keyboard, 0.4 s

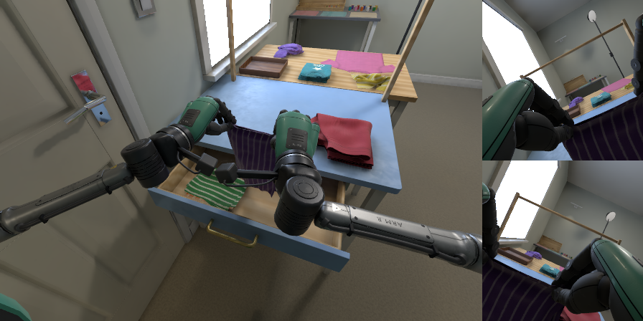R 71 283 376, -2 64 77, 24 -74 62, 0, tips 14 38 125, 20 50 125, 4 48 126, -13 47 121, -28 49 110. L -37 283 423, 46 65 61, -21 75 -63, 0, tips 15 -41 125, 21 -51 126, 3 -49 125, -13 -47 121, -28 -49 109. Base. Head 14 36. Camera 1276, -3 69 72, 100 4 0

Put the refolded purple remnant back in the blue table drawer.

R> d23 f20 s33 k2 L> d22 f20 s33 k1 j1
